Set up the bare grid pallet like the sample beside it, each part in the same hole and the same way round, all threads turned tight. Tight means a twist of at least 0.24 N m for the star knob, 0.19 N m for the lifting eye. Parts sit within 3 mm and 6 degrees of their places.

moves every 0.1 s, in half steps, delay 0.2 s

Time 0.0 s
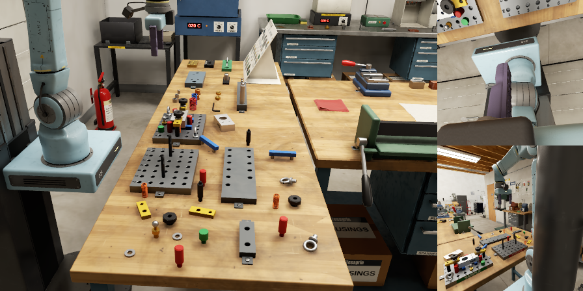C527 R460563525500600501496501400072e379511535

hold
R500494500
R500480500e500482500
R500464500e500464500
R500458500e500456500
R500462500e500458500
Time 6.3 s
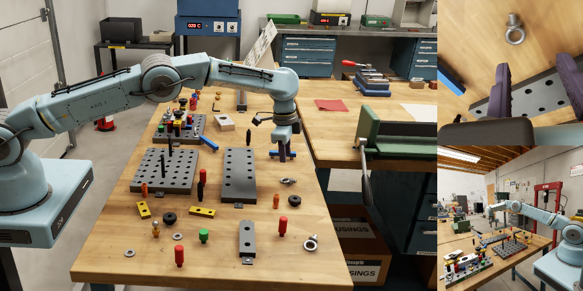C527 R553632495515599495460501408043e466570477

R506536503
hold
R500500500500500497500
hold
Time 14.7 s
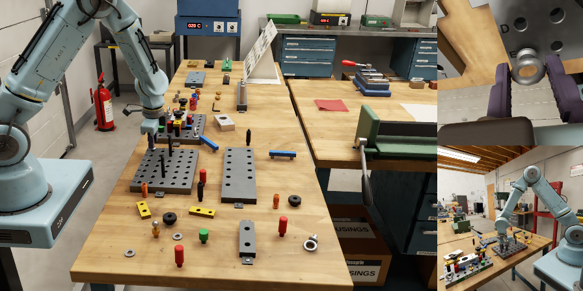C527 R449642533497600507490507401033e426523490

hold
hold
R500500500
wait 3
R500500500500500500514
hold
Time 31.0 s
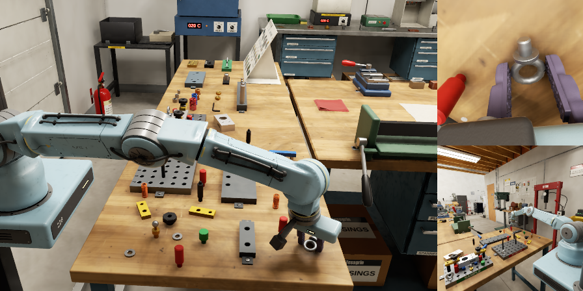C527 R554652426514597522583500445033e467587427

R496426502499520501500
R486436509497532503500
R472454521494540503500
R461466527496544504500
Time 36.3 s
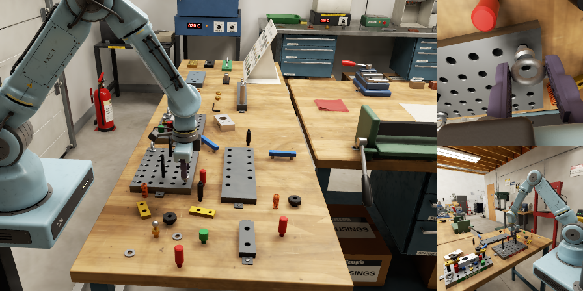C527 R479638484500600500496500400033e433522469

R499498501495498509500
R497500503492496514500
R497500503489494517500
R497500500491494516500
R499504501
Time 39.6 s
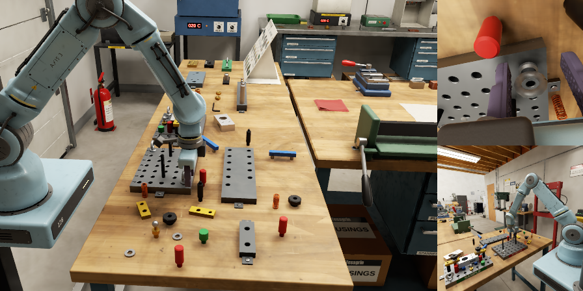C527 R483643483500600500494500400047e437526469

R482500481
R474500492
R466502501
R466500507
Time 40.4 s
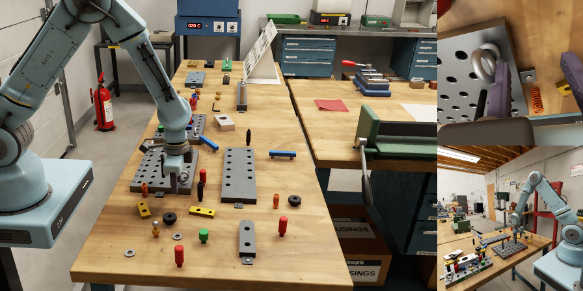C527 R474643477501600501493501400047e433522466

R521500522
R527500509
R533500500
R534502493
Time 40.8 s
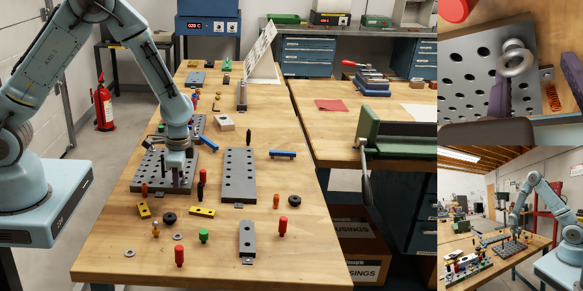C527 R476643482500600501494501400047e434523469

R525502482
R512500473
R500500467
R490500464
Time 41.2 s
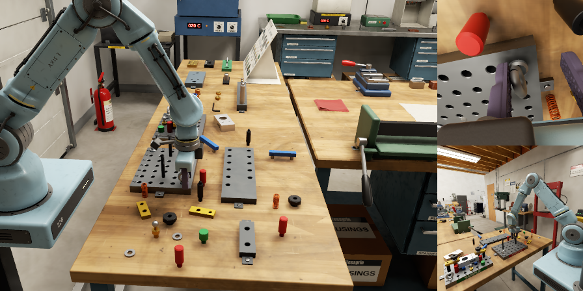C527 R482644481501600501494501400047e437525468

R479500475
R471500490
R466502501
R466500507
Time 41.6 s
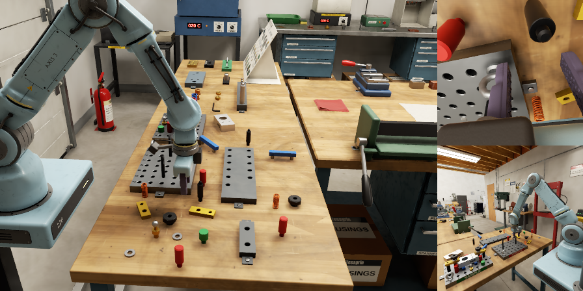C527 R480644475501600501494501400047e436524464

R478500518
R491500527
R500500533
R508500532
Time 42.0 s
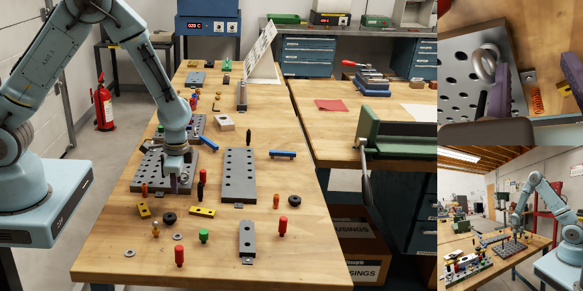C527 R474644476501600501494501400047e434523466

R521500522
R530502509
R533502500
R534500493
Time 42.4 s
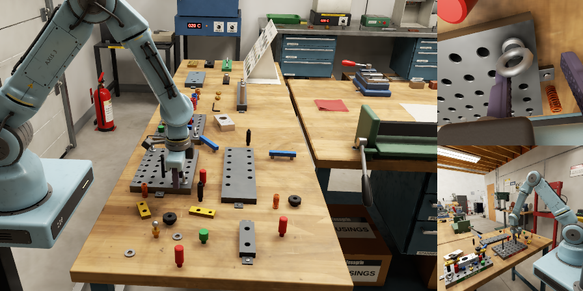C527 R476644482500600501494501400047e434523469

R523500481
R510500471
R500502467
R492502465
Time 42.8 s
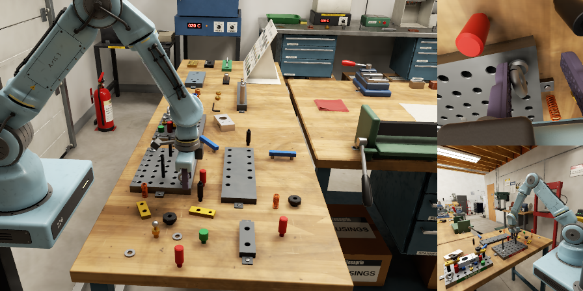C527 R482644481501600501494501400047e437526468

R479502475
R471500490
R466500501
R468500508
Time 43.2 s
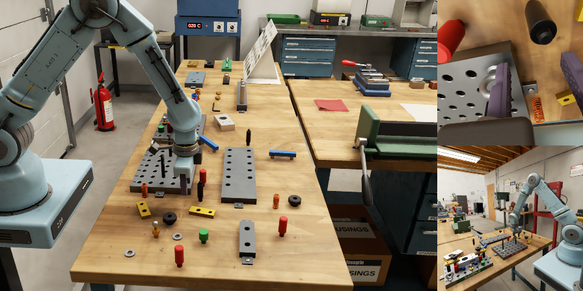C527 R480644475501600501494501400047e436524464

R478500518
R491500527
R500500533
R507500534
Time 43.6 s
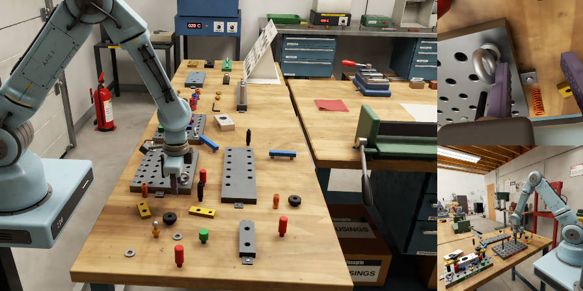C527 R474644476501600501494501400047e434523466

R519500521
R524500503
R521500495
R517500491
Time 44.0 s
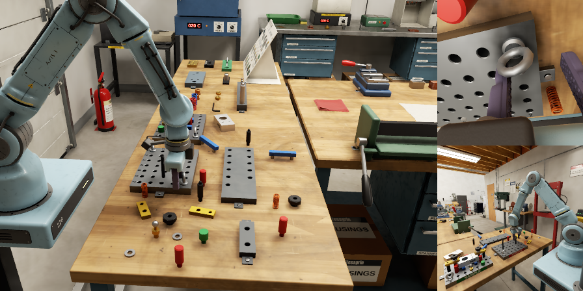C527 R475644482501600501494501400047e434524470

hold
hold
hold
R503500497500500500460
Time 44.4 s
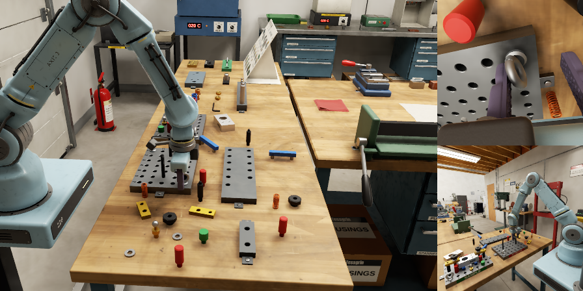C527 R478644482500600501494501400047e436525469

R501500496500500500460
R501500496499500499460
R501500496499500499466
hold
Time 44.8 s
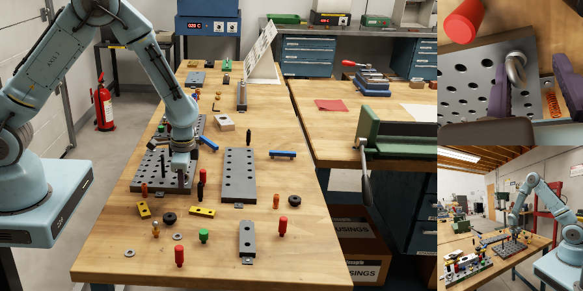C527 R478644482500600501494501400027e436525469

hold
R503500500
hold
R503500500500506500500
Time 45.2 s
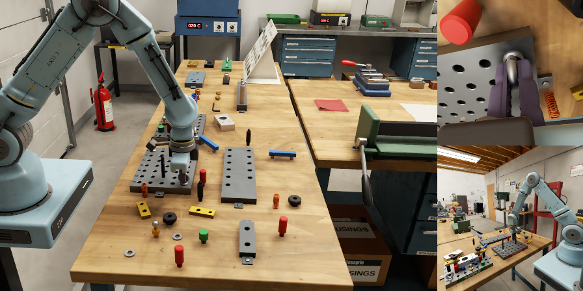C527 R478644481501600500494500400008e436525469

R503500500500534500500
R503500500500564500500
R501500499500578500500
R501500499501580501500
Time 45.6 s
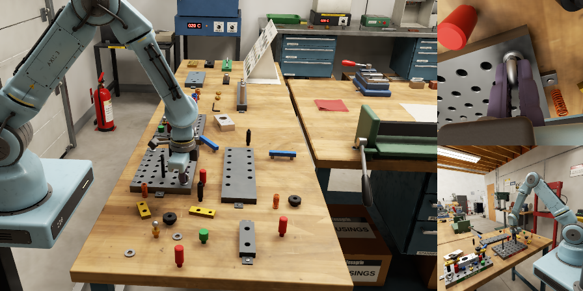C527 R478644481501600500477500403007e435525470

R501500499501580501500
R500500497500580500500
R500500497500576500500
R500500497503568500500
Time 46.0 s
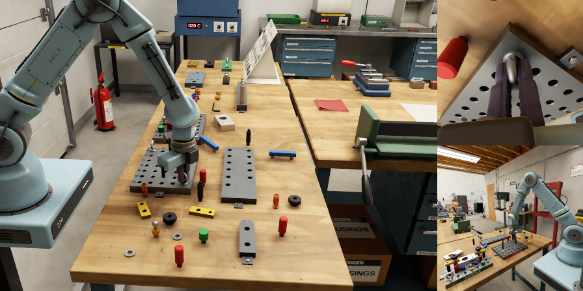C527 R479644481500600500426501433007e434525476

R500500497501554499500
R498500496500546500500
R498500496500538500500
R497500497500534500500
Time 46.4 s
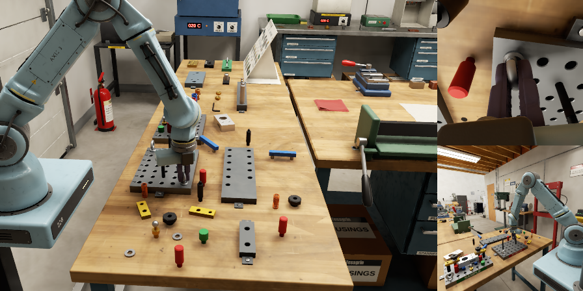C527 R479644481501600500404501473007e434526481

R497500497500532500500
R497500497501528499500
R497500497501520499500
R497500497500514500500
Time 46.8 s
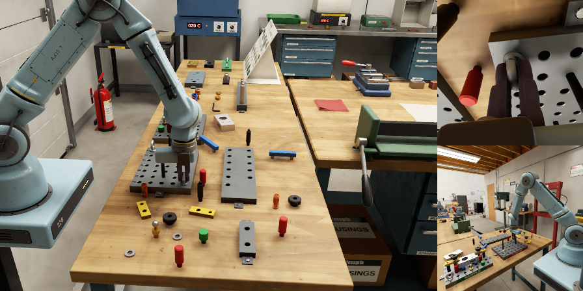C527 R479644480500600500400500498007e433526485

R497500497500512500500
R497500497501512499500
R497500497501510499500
R497500497500510500500
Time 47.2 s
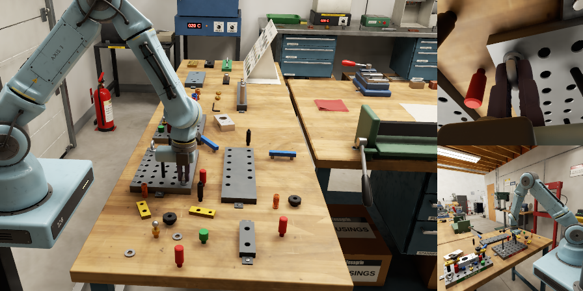C527 R479644480500600500400500508007e433527486

R500500500500500500500
hold
hold
hold
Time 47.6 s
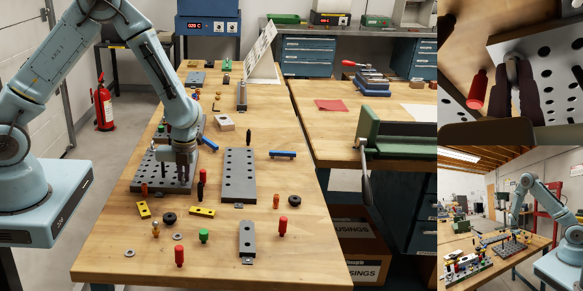C527 R479644480500600500400500510008e433527486

hold
R500500500500500500517
hold
hold
hold
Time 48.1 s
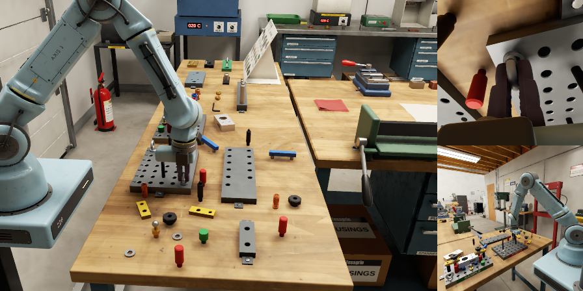C527 R479644480500600500400500509015e433527486

hold
R500498500
R501496499
R501484499
R500464500
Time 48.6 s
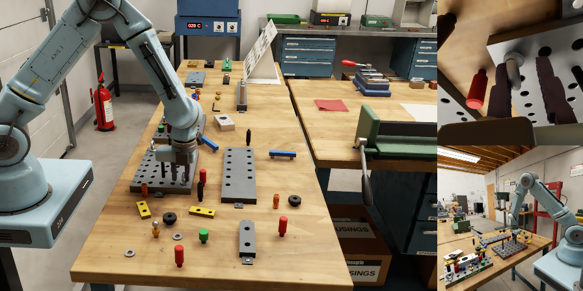C527 R479644480500600500400500510025e433527486

R500446503501498499500
R502434507503492500500
R508442521506482503500
R514460546507474504500
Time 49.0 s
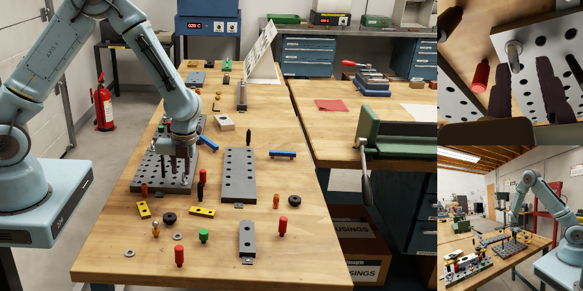C527 R480637480501600501400501509025e428523485

R521478571509470505500
R526490590509470505500
R530498597510472504500
R530504597509474505500
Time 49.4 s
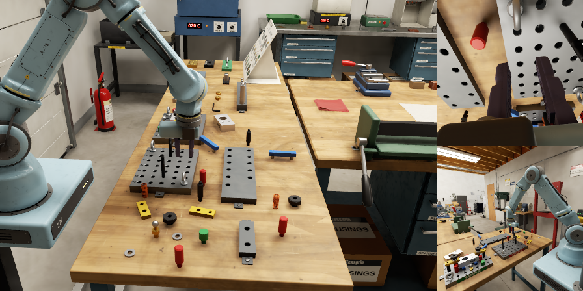C527 R482628489497600506400498492025e425520485

R530508597509474505500
R529512598507476504500
R529516598506476505500
R529520598507474507500
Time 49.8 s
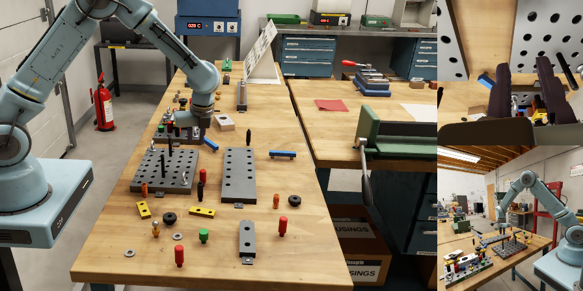C527 R489628510492599511404495472025e431527491

R530526594507472507500
R527532588507470507500
R519536573507470510500
R513540551507470510500
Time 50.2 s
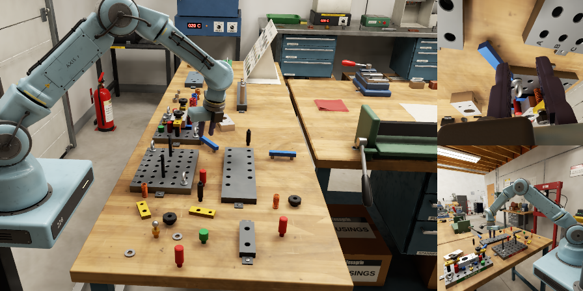C527 R495632531485598513412493453025e439538499

R508530524506480505500
R503512508503490503500
hold
R500500500
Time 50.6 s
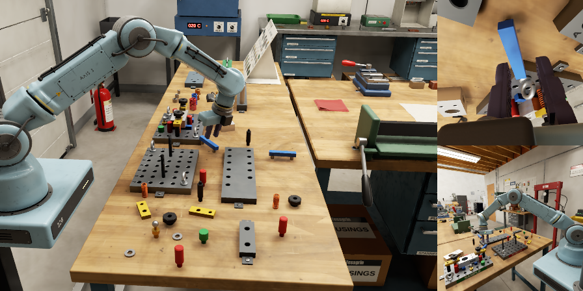C527 R498640543476596514424490436025e447552503

hold
R500506500501500499500
R499514501503500497500
R499524501
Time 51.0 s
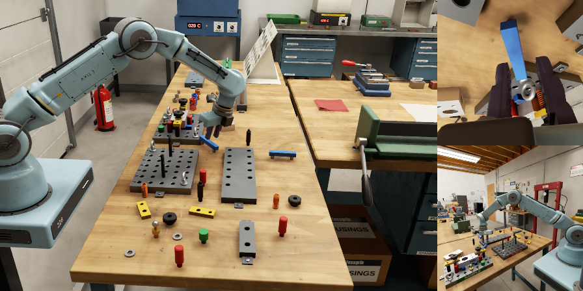C527 R498640543476596514425490435025e447552503

R500532500
R501532499
R499526499
R499516499
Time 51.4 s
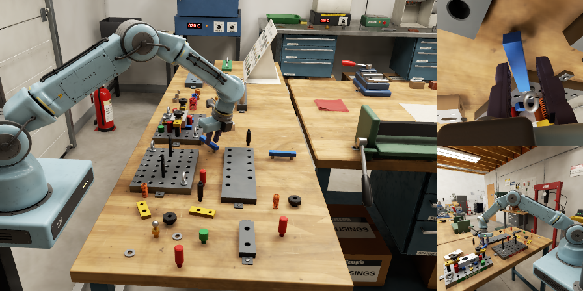C527 R498645543476596515425492435025e448553504

R500506500
hold
R500500500
R500500500500498500475
hold
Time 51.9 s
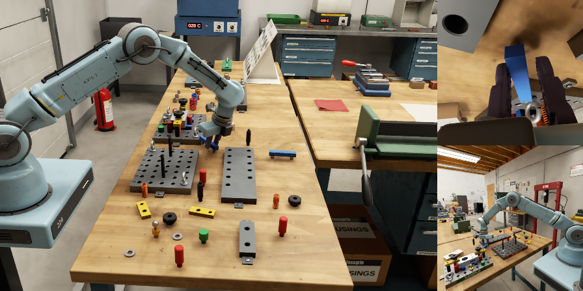C527 R498648543476596515424492435025e449555504

hold
hold
hold
R500492500
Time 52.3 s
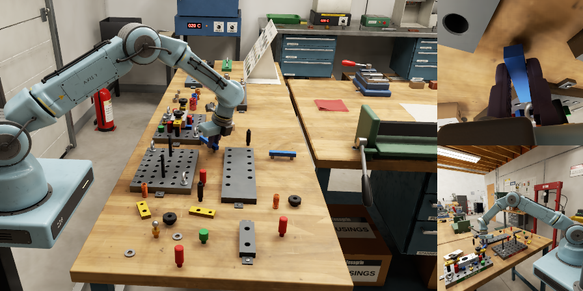C527 R498648543476596515425492434016e449555504

R500476500
R497452497501494499500
R493432493500484497500
R481418479498474496500
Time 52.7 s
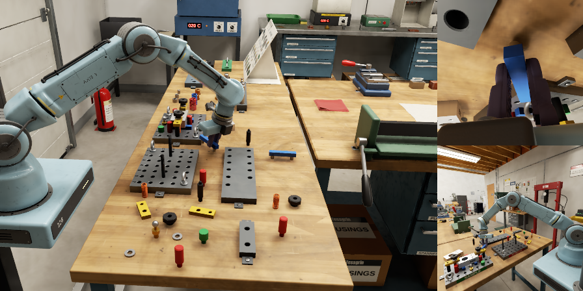C527 R498646543476596515425492434015e449554504

R465414467500468494500
R452420452500464494500
R441434443501464496500
R434450439501464496500
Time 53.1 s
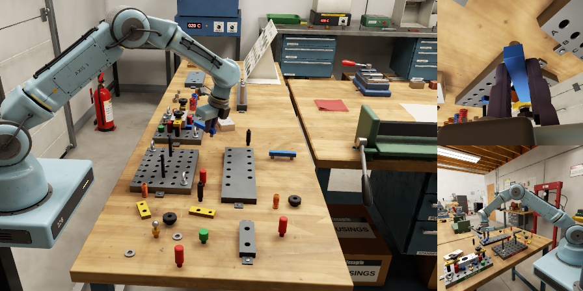C527 R494630539478597511437494422015e442542499

R431466436500462494500
R433486437501462496500
R439506440501464496500
R449528449501462496500
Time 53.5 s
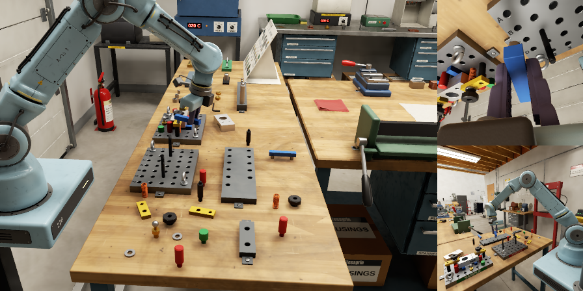C527 R480619526480598506461497408015e430526490

R461550463501462496500
R477570478503470497500
R490582490501484499500
R497574497500492500500
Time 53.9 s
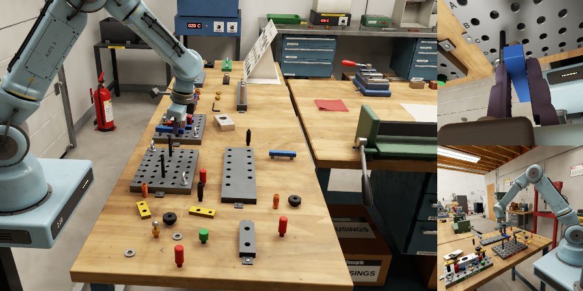C527 R469625515483599502488500401015e425520484

R500554500
R500528500
R500510500
hold
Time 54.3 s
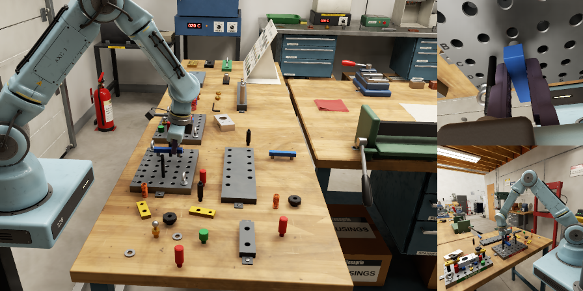C527 R468641514483599501496501400015e433527487

hold
R500500500
R499504501500502500500
R500506503
